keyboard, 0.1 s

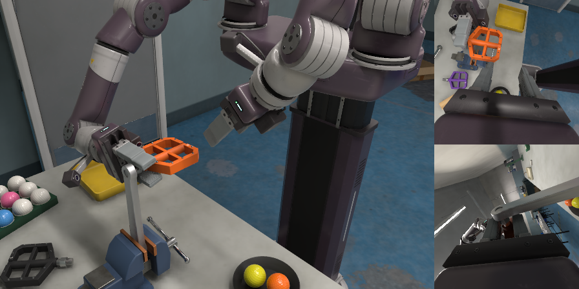R -110 359 525, 71 -8 -70, 20 98 9, 27. L 19 300 561, -45 77 46, 72 0 70, 55. Base. Camera 614, 1 51 86, 100 -1 0

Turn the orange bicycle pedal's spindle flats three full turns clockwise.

R> z15
